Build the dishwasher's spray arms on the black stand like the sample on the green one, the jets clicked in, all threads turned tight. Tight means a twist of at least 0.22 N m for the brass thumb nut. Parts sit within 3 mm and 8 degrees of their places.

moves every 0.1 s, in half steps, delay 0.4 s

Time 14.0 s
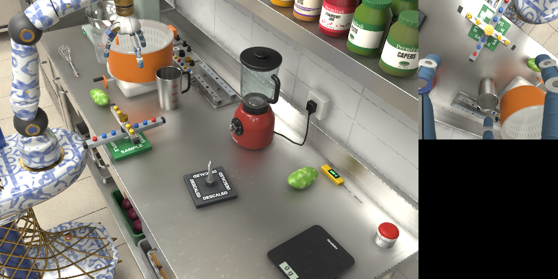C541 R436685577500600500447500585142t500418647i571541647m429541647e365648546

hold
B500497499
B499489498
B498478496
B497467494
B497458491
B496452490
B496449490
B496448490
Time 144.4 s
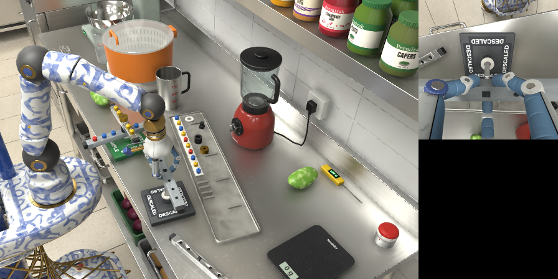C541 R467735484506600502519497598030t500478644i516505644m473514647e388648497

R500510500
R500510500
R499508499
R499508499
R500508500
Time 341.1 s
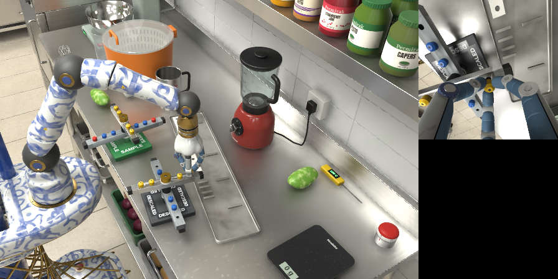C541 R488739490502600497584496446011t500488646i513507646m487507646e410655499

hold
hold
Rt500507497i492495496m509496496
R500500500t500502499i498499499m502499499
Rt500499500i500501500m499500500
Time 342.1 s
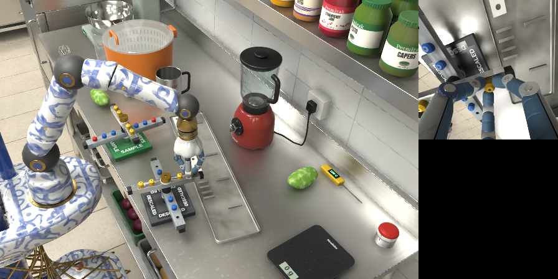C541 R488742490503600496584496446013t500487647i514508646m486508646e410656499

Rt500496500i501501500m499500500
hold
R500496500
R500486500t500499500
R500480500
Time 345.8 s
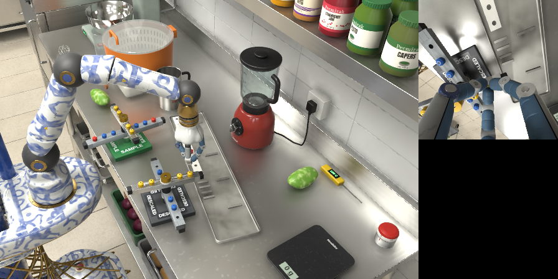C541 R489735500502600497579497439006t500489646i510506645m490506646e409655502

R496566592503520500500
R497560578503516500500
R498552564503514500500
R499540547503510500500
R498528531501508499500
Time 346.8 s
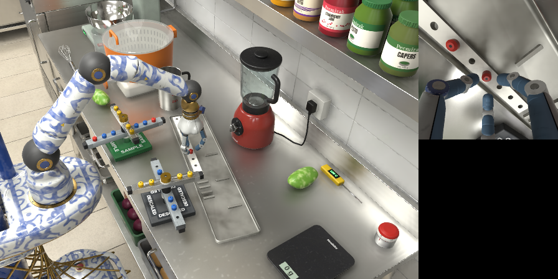C541 R489764544500600500554500416031t500476647i520512647m479512647e420666522

R500512500t500503500i497498500m503499500
R500522500t500505500i495497500m505498500
R500520500t500505500
R500512500t500505500i495497500m505497500
R500506500t500505500i495497500m505497500
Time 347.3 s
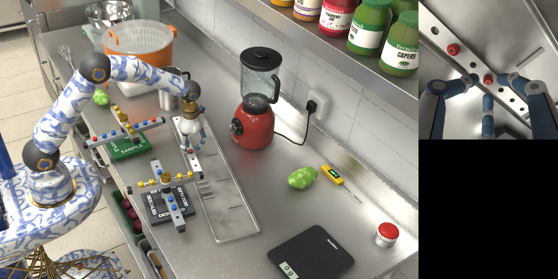C541 R489765545500600500553500415031t500476647i520512647m479512647e420666522

R500504500t500505500i495497500m505497500
Rt500505500i499500500m505497500
Rt500501500i497498499m501499500
R500502500501500501500t500504498i492495496m506496497
Rt500508495i486492492m511493493
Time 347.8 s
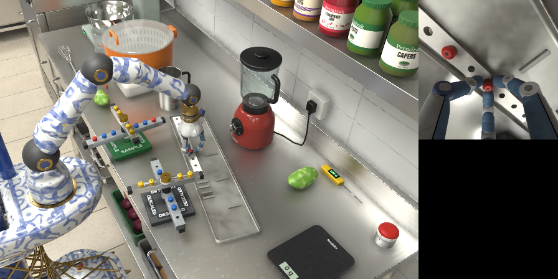C541 R489768545500600500553500415017t500484647i514508647m486508647e421667523

R500494500t500511494i483491490m514492491
R497482500t500510495m513492492
R499464499t500507496i487493493m510493494
R496452493500502500500t500506497i490495495m508495495
R476446468500510500500
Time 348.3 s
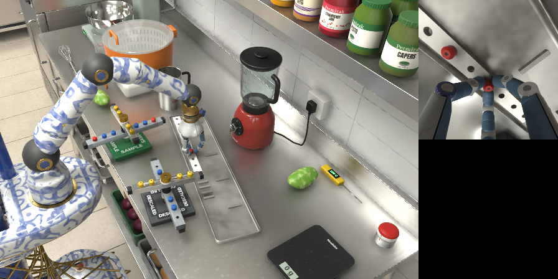C541 R489768545500600500553500415013t500486646i514508648m488507646e422667522

R451448439500518500500
R434454420500522500500t500507497m509494495
R430460415499524501500t500508496i488494493m511493494
R428466411499526501500t500509496i487493493m512493494
R430472413499526501500t500510495i486493492m513493493
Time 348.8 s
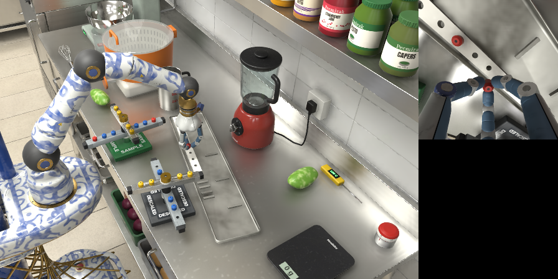C541 R485758541500600501550500413012t500486646i512507647m488507646e417663520

R438484424499522501500i487493493
R452496441499518501500
R467502457499512501500m513492493
R477504472500508503500t500508496i489494494m511493494
R488504487t500506497i491495495m508494495
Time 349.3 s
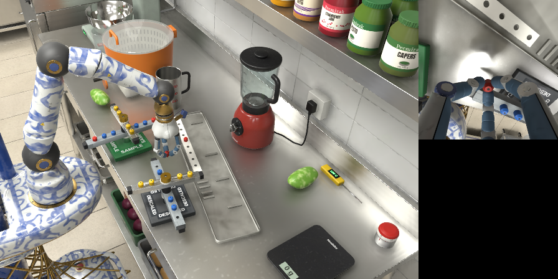C541 R467749520501600501530500404011t500486646i512507646m488507646e397651508

R496502496499502501500
hold
hold
hold
R500504500499500493500
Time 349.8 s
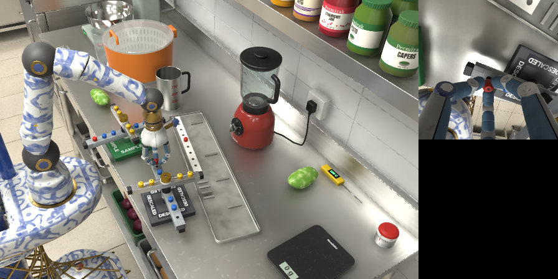C541 R460750512500600501522501402012t500486646i512507646m488507646e389648503

R499506499496500487500
R497508500498500489500
R499510501
R500510500
R500510500
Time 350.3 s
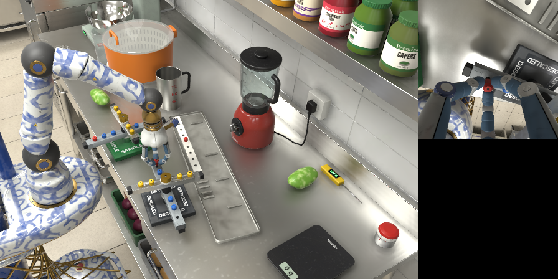C541 R460751511503600500521499402012t500485646i512506646m488506646e389648503

R500510500
R500510500
hold
hold
Rt500508497i490495495m510494495
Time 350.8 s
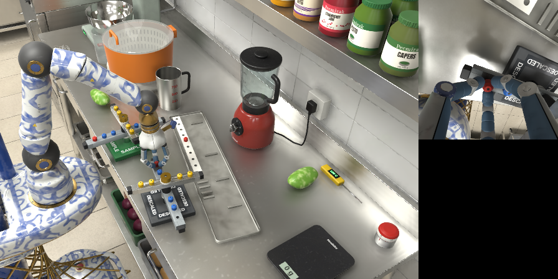C541 R460753511506600499521497402012t500485646i512506646m488506646e387648502

Rt500507497i491496496m509495496
Rt500505498i494497497m507496497
Rt500502499i498499499m502499499
Rt500499500i501500500m499500500
Rt500498500i501500500
Rt500498500i501501500m498501500
Rt500497500i502501500m498501500
Rm497502500
Rt500497500
R500498500m497501500
R500490500m498501500
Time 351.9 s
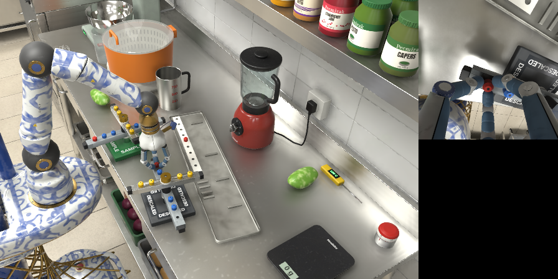C541 R460754511506600499521497402016t500484646i514508647m486507646e388648503

R500480500i501501499
R500482500
Rt500500501i502501500m500501501
hold
hold
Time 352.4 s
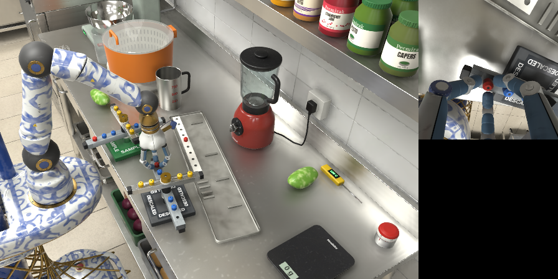C541 R460753511506600499521497402021t500481646i516508647m483509646e388648503

Rt500502500i498499500m502499500
Rt500505500i496498500m505497500
R500502500t500505500
Rt500505500i496498500m505497500
Rt500505500i496498500m505497500
Rt500505500i496498500m505497500
Rt500505500i495498500m505497500
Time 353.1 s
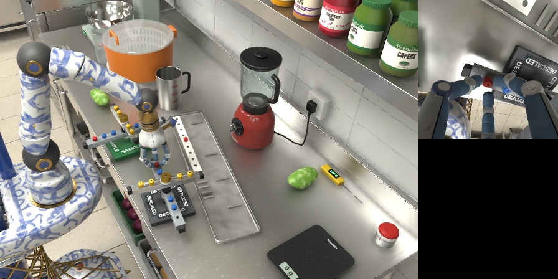C541 R460751511506600499521497402020t500482647i516509647m484509647e387648502

Rt500500499i495498500m501500500
Rt500502499i499500499m502499498
Rt500507496i493496495m509494494
hold
Rm508495496
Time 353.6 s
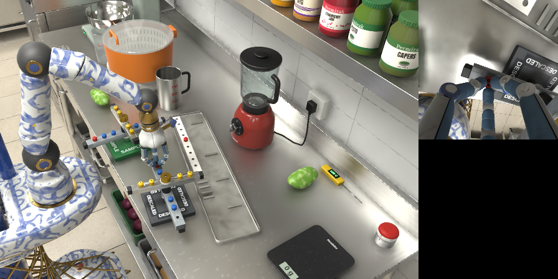C541 R459751511506600499521497402007t500489647i511506647m490506648e387648502

R500502500t500505498
R500506500m508496496
R500512500
R500516500i495497498
R500520500
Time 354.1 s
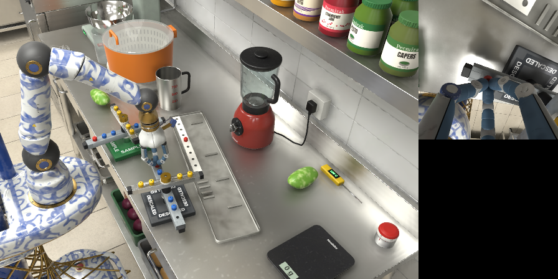C541 R459751511507600499521497402002t500492645i508505645m492504646e387648502

R500526500
R500528500
R503500500500500500500
R500500500
hold
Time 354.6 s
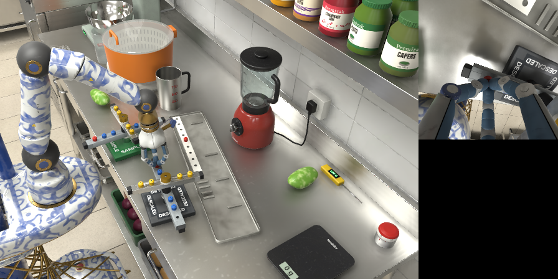C541 R460752511507600499521497402002t500492645i509505645m491505646e387648502

hold
hold
hold
R502484509500500503500
R507466520t500499500i499500499m503499498
R521468548500500503500t500490501i508505501m493504500
